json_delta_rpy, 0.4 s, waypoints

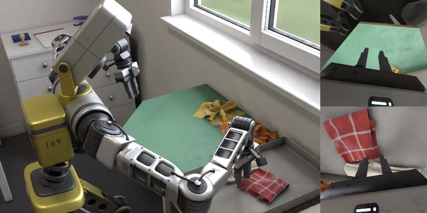R 464 -325 38, 9 2 -100, -95 -29 -9, 33. L 319 238 132, 13 -22 -97, 82 57 -2, 30. Base. Camera -156 -1078 875, 36 79 -50, 90 -44 -5

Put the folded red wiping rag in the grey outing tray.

{"right": {"position": {"x": -0.1, "y": -0.2, "z": -17.0}}, "base": {"forward": -0.1, "left": 0.0, "turn_left": 0.0}}
